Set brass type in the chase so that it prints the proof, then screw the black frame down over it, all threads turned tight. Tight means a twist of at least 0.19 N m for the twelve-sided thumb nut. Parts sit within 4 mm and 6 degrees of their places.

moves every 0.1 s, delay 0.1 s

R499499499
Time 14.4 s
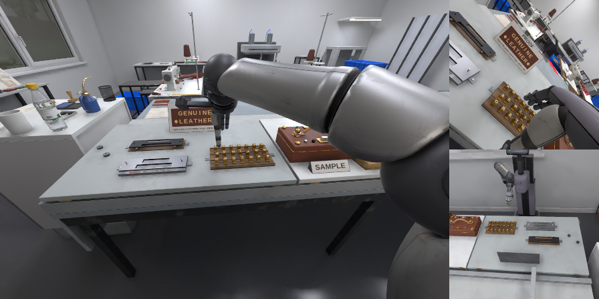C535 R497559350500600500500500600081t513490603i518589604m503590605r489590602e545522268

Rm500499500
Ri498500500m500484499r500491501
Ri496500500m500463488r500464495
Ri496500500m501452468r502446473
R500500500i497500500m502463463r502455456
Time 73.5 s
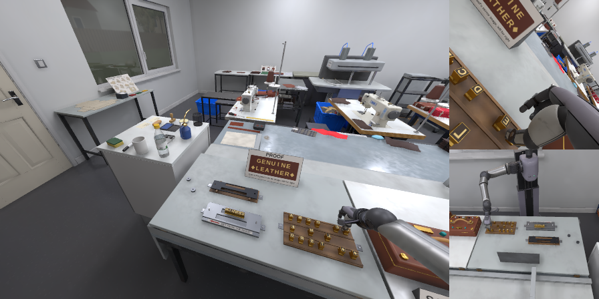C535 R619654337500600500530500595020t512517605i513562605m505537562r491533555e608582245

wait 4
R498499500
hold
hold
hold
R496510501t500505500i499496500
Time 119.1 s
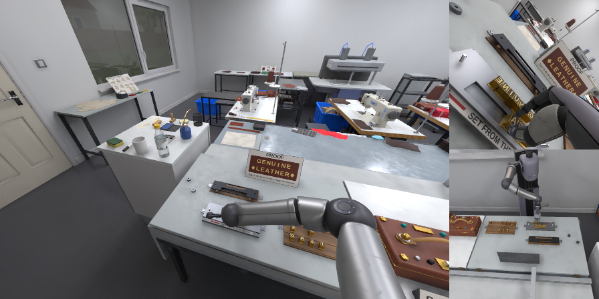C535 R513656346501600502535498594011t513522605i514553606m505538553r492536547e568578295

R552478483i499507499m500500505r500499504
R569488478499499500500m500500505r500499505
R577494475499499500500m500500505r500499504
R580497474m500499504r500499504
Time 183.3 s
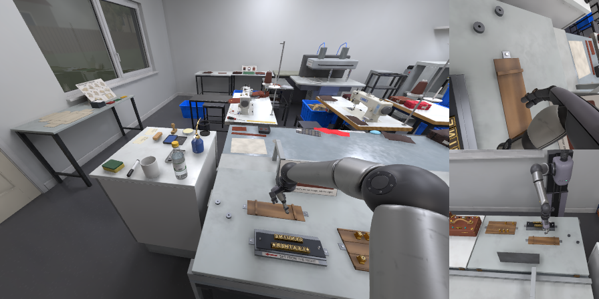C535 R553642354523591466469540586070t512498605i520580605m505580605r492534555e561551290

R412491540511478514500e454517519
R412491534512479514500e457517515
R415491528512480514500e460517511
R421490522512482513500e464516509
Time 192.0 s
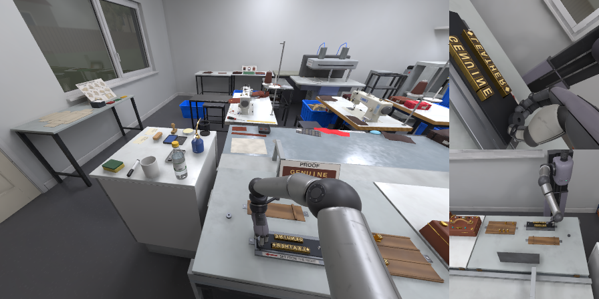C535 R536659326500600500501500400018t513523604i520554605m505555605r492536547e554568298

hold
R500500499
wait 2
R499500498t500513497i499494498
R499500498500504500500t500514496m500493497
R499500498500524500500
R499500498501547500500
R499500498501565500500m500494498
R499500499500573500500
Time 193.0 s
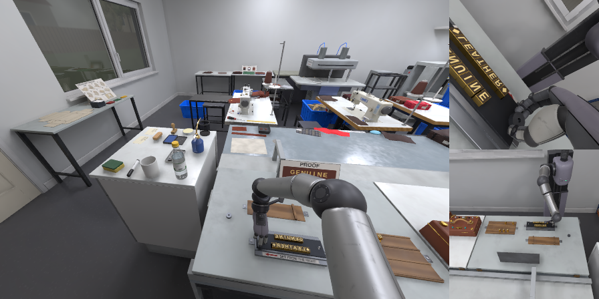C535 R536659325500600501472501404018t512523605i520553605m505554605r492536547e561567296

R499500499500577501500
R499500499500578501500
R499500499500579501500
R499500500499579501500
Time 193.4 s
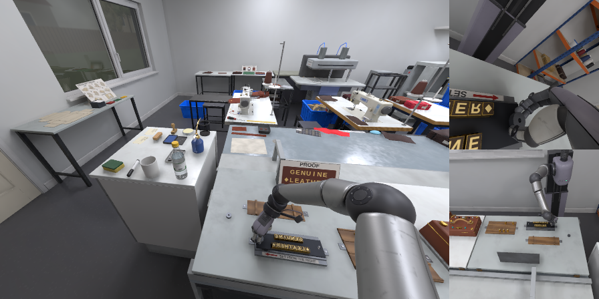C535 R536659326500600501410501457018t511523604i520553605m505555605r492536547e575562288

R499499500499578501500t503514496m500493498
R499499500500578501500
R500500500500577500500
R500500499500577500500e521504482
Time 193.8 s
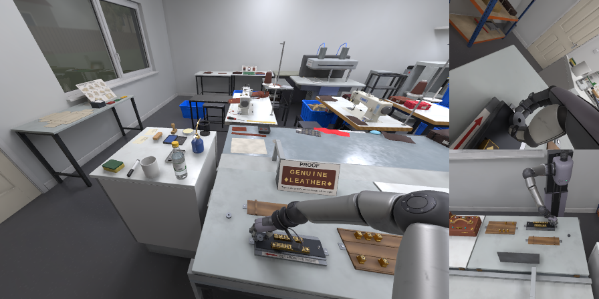C535 R535659326500600500409500541018t512523604i520553605m505555605r492536547e585558279

R500500499500576500500
R501500499500576499500
R501500498499576499500
R501500498500577499500e480520526
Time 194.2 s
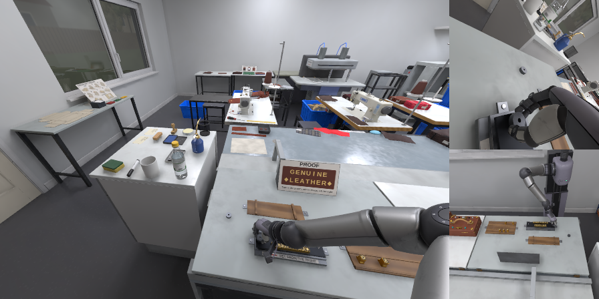C535 R535659326499600500471500596018t512524604i520553605m505555605r492536547e587562279

R500500498500577499500
R500500498500577499500
R500500498500577499500
R500500498500577499500e463523527
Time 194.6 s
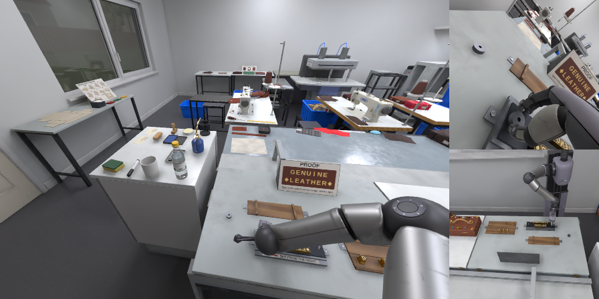C535 R536659326499600500554501584018t513524604i520554605m505555605r492536547e577568289

R499500498500578499500
R499500498500578499500
R499499498500578500500
R499499498500577500500
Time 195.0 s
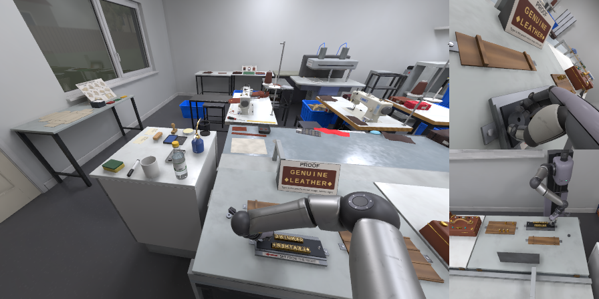C535 R536659326500600500599500513018t513524604i520553605m505554605r492536547e567575295

R499500498500577500500
R499500498500577500500
R499500498500577500500
R499499498500577500500
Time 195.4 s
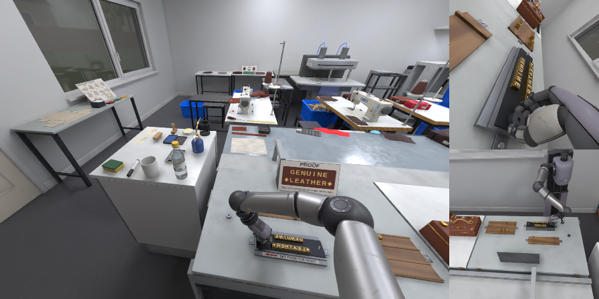C535 R536659326500600501574500433018t513524604i520553605m505554605r492536547e565582296

R499499498500577500500
R499499498500577501500e528515488
R499499498500577501500
R499499498500578501500
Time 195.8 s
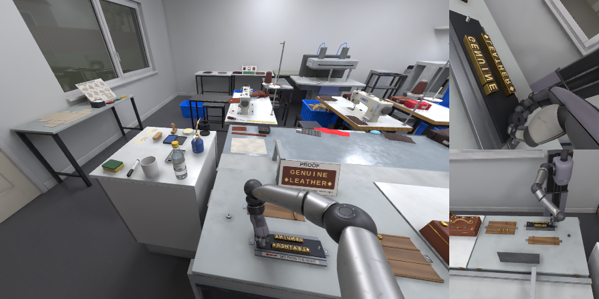C535 R536659325500600501498501400018t513523604i520553605m505554605r492536547e572586293

R499499499499578500500
R499499499499578500500
R499499499499578500500
R500499499500577500500
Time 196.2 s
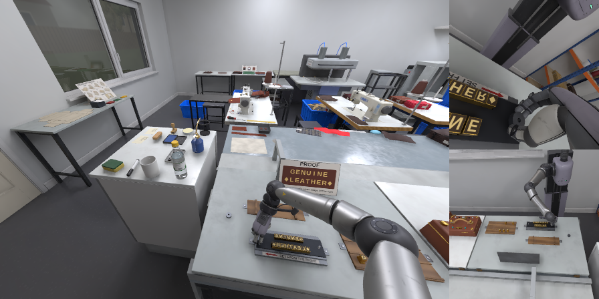C535 R535659326501600500423501437018t513523604i520553605m505554605r492536547e587585283

R500499499500572501500
R500499499501564501500
R499499499501544502500
Rt503513496m500491496
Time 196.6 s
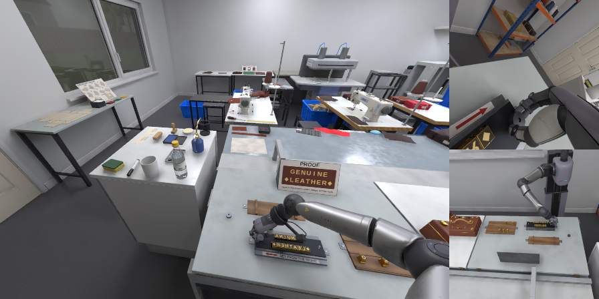C535 R536659326501600500400501510018t512524604i520554605m505555605r492536547e597582271

R499499499500509501500
hold
hold
hold
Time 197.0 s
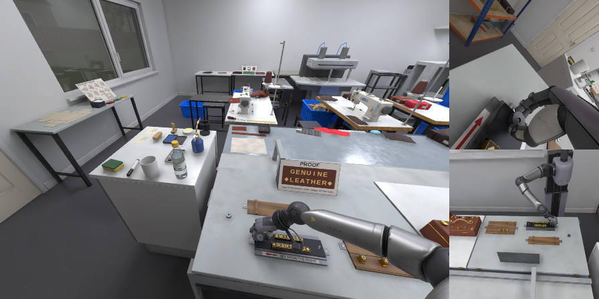C535 R535659325499600500403499523019t512523604i520554605m505556605r492536547e598581270

hold
Rt501507498i499497499m499496498
Rt500499500i500499500m500499500
Rt500498500i500502500m500501500
R500499499500496499500t500497500i500503500m501503500
R500500499500480499500t500497500i500504500m500504500
R500500500500460499500t500496500i500504500m500504500
R499500500500442500500
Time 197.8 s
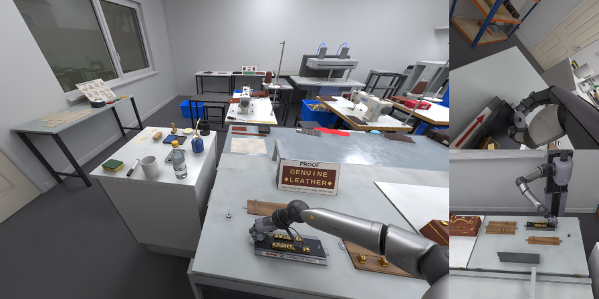C535 R536659326501600500400501506026t512520604i520558605m506560605r492536547e596582273

R498499501500431501500m500501500r500500501
R497498500500426501500i500501500r500499504
R497498500500424501500i500501500
R498498499500423500500r500499505
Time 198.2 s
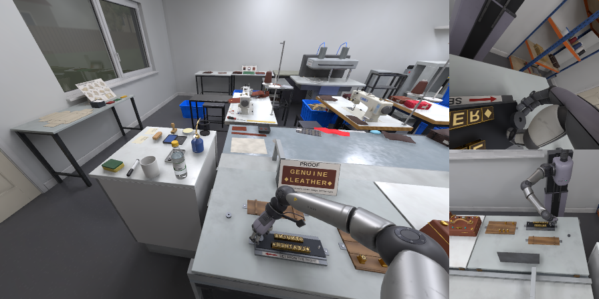C535 R536659326500600501425501433030t512518604i520560605m506561605r492535550e584585285

R499498499499423500500r500499504
R499499499499422499500m499500500r500499504
R499498499499422499500e463498519
R499498500500422499500
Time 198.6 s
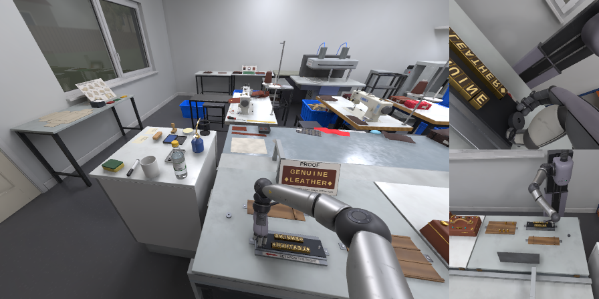C535 R536659325500600500502500400030t512518604i520560605m505561605r492534555e570585294

R499498499500423500500
R499499499500423500500
R499499499500423499500
R499499499500423499500
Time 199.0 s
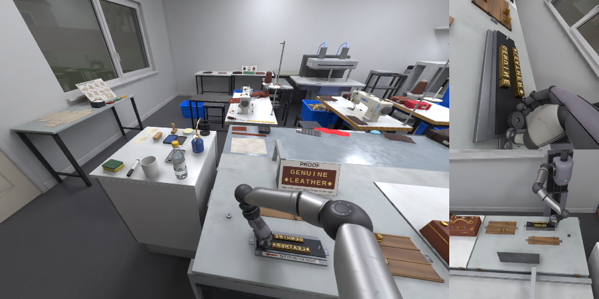C535 R536659326499600501578501437030t512518604i520560605m505561605r492534555e565581296

R499499499500423499500
R499499499500423499500
R499499499500423499500
R499499498500423499500e528479484
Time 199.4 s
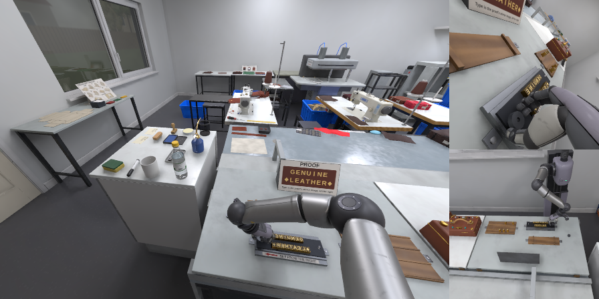C535 R536659326500600501598500518030t512518604i520560605m505561605r492534555e568574294

R499499498499423500500
R498499498499423500500
R498498498500422500500
R498499498500422500500
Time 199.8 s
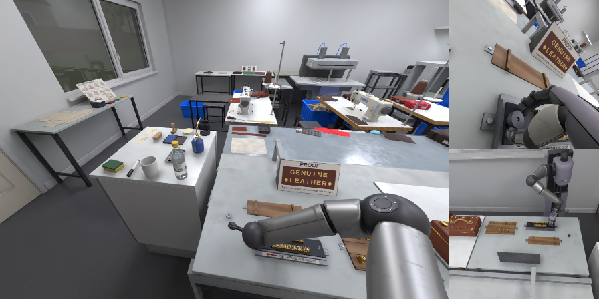C535 R536659326499600499551501586030t512518604i520560605m505561605r492534555e580567287

R498499498501423500500e538486464
R498499498501423500500
R499499499501424500500
R499498499501425500500
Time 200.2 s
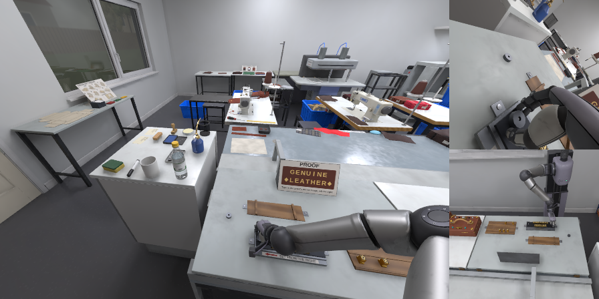C535 R535660326500600500468500595030t512518604i520560605m505561605r492534555e589562277

R500498499501425500500
R500498499500425500500
R500499498499424500500e473498523
R500499498499423499500
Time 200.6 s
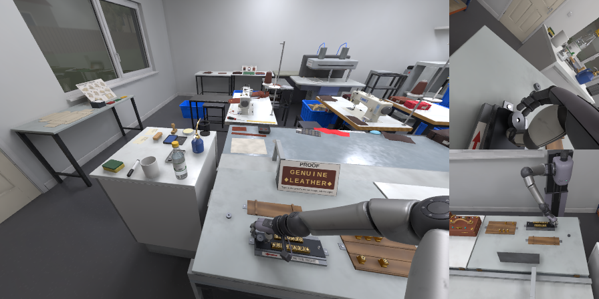C535 R535659326500600501408500539030t512518604i520560605m505561605r492534555e583558281

R500499498499422500500
R499499498499422500500
R499499498499423500500
R499499498499423499500
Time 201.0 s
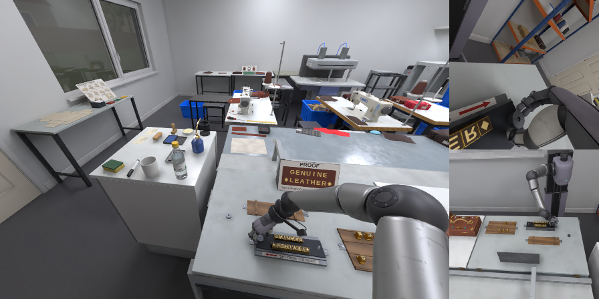C535 R535660326500600501411500455030t512518604i520560605m505561605r492534555e572563290

R499499498499423499500e451515524
R499499498499423499500
R498498499499427499500
R498498499499447500500
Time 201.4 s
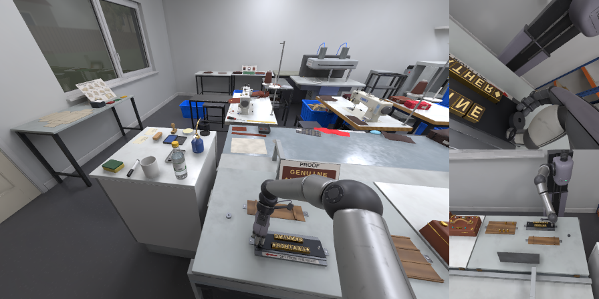C535 R536659325500600501476501403030t512518604i520560605m505561605r492534555e558567297

hold
R500499499
hold
hold
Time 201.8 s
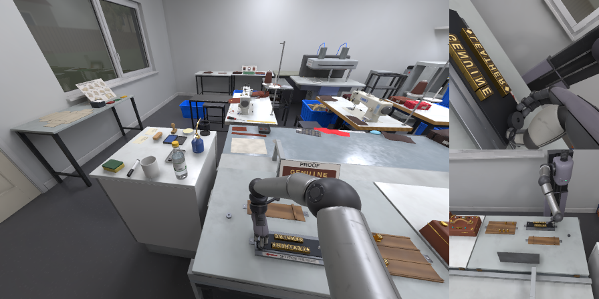C535 R536659326499600500501500400030t512518604i520560605m505561605r492534555e553567298

hold
Rt500508500i500495500m500491500
Rt500510500m500490500
Rt500505500i500495500m500495500
R499499499500505499500t500498500i500495500m500498500
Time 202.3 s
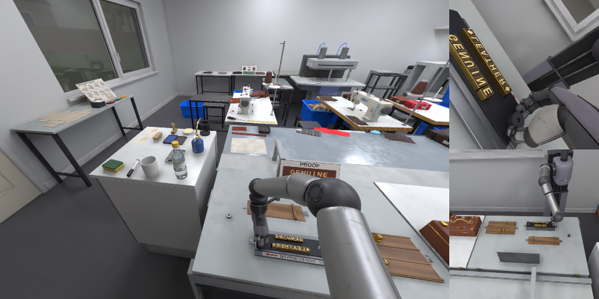C535 R536659326500600500501500400021t512522605i520556605m505554606r492534555e554567298

R499500498500524499500i500495500m500499499
R499500499500547500500t501507498i500499499m500496498
R500500499500565500500t502514497i499498499m500495498r500500498
R500499500500573500500i499498499m500494498
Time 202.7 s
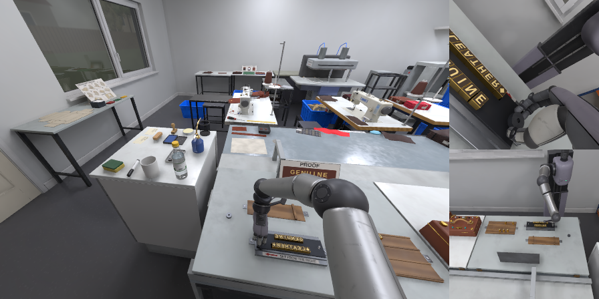C535 R536659325500600500462500407019t512522604i520554605m505554605r492534555e560567296

R500499499500576500500t501511498i499497499r500500497
R500498499500577501500t501511497i499495498m500492497
R500499499500578501500t501512497i499494498r500500498
R500499499500579501500t502514496m500491496r500500498
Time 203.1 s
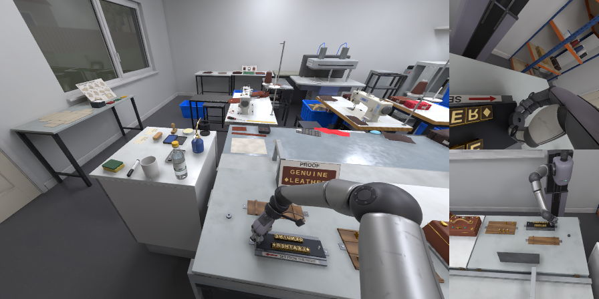C535 R536659326500600500405500467018t512523604i520553605m505554605r492534552e575562288

R499499499500579501500r500500498
R500499499500578500500r500500498
R500499498500577500500r500500498
R500499498500576500500e525507480
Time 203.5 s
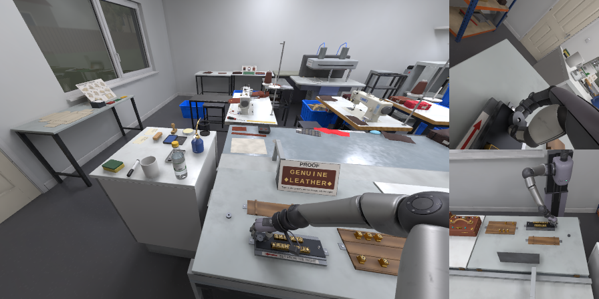C535 R535659326500600500414500552018t512523604i520553605m506554605r492534549e584558280

R500499498500575500500
R500499498499575500500r500501499
R500499498499575499500
R500499498500576499500e482521525
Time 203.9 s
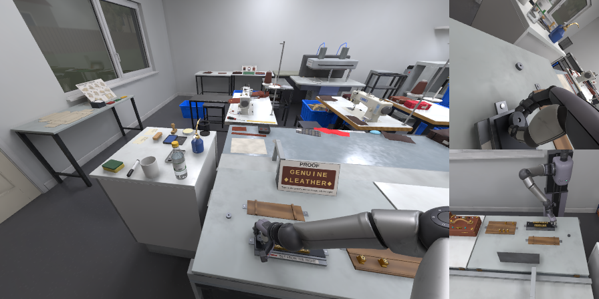C535 R535660326499600499482501598018t512523604i520553605m506554605r492535548e588563278

R500499498500577499500
R500499498501577499500r499501499
R499499498501578499500
R499499498501578499500
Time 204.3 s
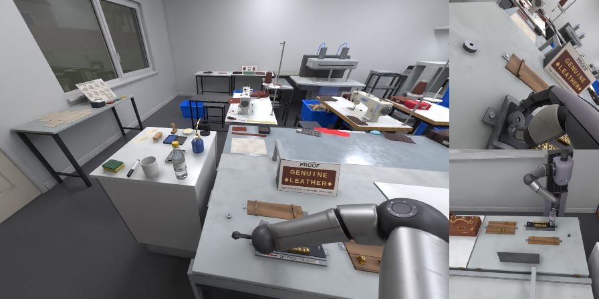C535 R536660326499600500563501578018t513523604i520554605m506554605r491536547e578569288

R499498498500578499500e467525522
R499498498500577499500
R499499498499577500500
R499499498500577500500
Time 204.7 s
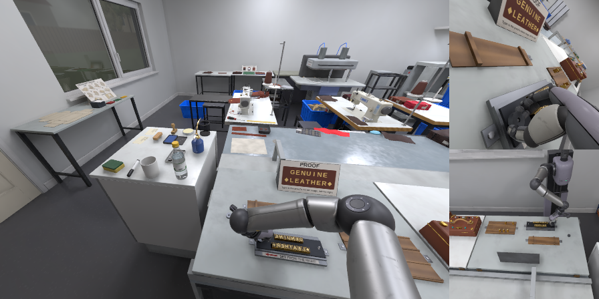C535 R536660326500600500600500503018t513523604i520553605m506554605r491536547e568577295

R498499498500577500500
R499499498500577500500
R499499498499578500500
R499499498499578500500
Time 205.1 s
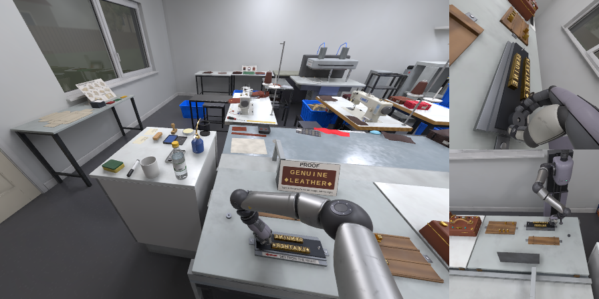C535 R536660326500600501567501426018t513523604i520553605m506554605r491536547e566584296

R499499499499578500500t500514496i499496499
R499499499500577500500
R499498499500577500500t500512497i500497499m499492497r500501500
R499498499500577500500t500510498m499493498
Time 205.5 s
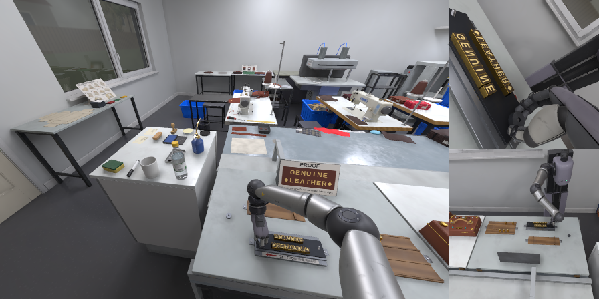C535 R536660326500600501487501401018t512523604i520553605m506554605r491536547e572587292

R499499499499578500500i500498500
R500499499499578500500e550501462
R500499499499578500500t501512497i499497499
R500499499500577500500t501513497i499496499m500491497
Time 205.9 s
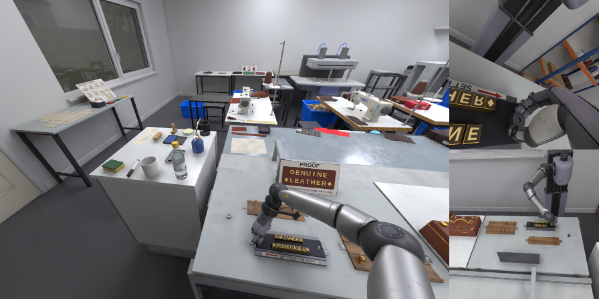C535 R536660326501600500416501446018t511523605i520554605m505554606r491537547e587587282

R500499499500572501500t502514496i499495498m500490496
R500499499500563501500
R499498499500543502500
hold
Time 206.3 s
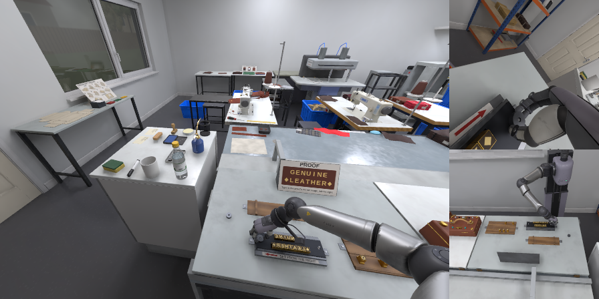C535 R536660326500600500401500515018t511524604i520554605m506555606r491537547e598584271

hold
hold
R499499498501501499500t501511497i499496499m499490496
Rt501509498i500497500m499491497
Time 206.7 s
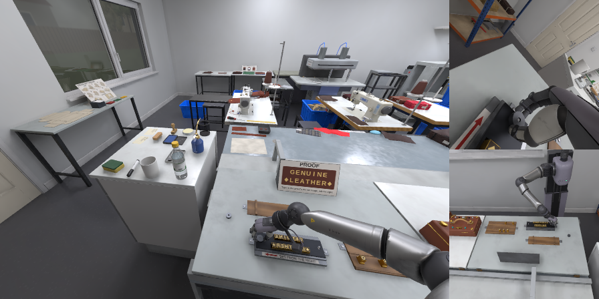C535 R535660326499600500403499523018t512524604i520554605m505555606r491537547e598584269

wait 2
R500499499i499497499m500491496
Rt501505499i499499499m500495498
Rt500501500i500501500m500500501
R500499499500499500500t500498500i500502500m500502500
Rt500497500i500503500m500503500
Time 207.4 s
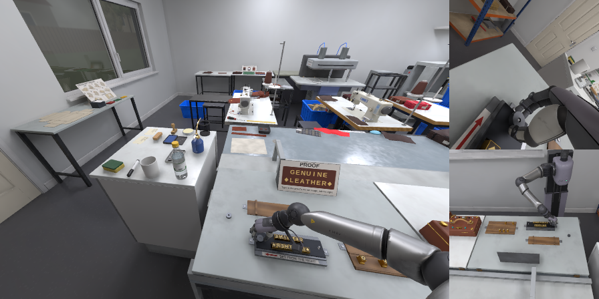C535 R536660326500600500403500523021t511522605i520555605m505556607r491537547e599583269

R500500499500489500500t500496500i500504500m500503499
R499500499500472499500t500496500i500505500m500505499r500499502
R499500500500452499500t501497500m500503499r500499504
R498499501500437500500r500499504
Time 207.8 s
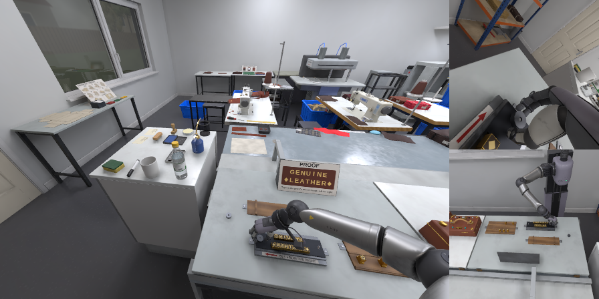C535 R536660326501600500400501499030t511518605i520560605m505561605r491536549e596585273

R498498501499429501500r500499505
R497498500499425501500t501500500m500499500
R498498499500423501500r501499504
R498498499500422500500
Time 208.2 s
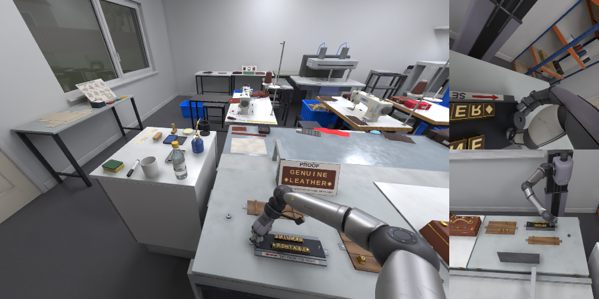C535 R536660326500600501432500427030t512518605i520561605m505561605r491535554e583587286

R499498499500422500500e455501528
R499498499500422499500
R499499499500422499500
R499499499500422499500
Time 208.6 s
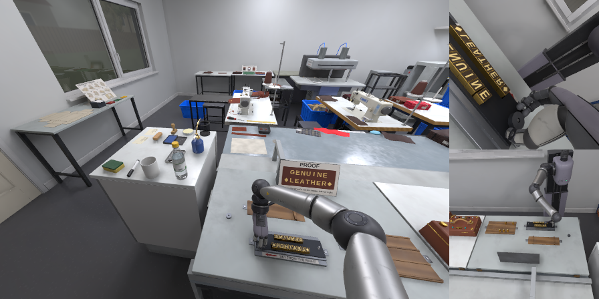C535 R536660325499600501512501401030t513518605i520561605m505560605r492534555e570587294

R499499500500422499500
R499498499499423499500
R499499499500423499500
R499499499500423499500e505482498
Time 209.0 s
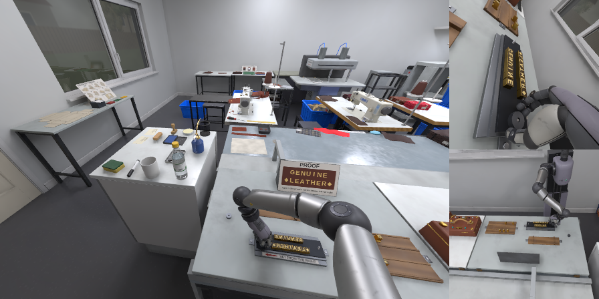C535 R536660326500600500583501445030t513518605i520561605m505560605r492534555e565582296

R499499499500423499500
R499499499500423499500
R499499499500422500500
R499499498500422500500
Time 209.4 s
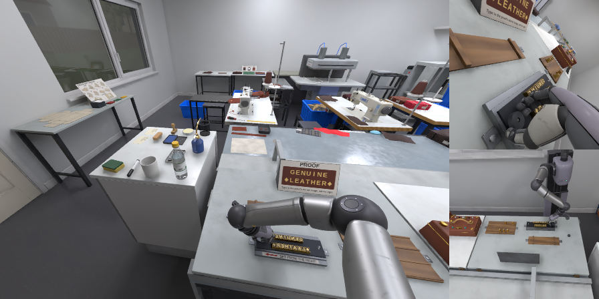C535 R536660326500600501596500528030t513518605i520561605m505560605r492534555e570575294

R498499498500422499500e537481476
R498498498500423499500
R498499498500423499500
R499498498500423500500
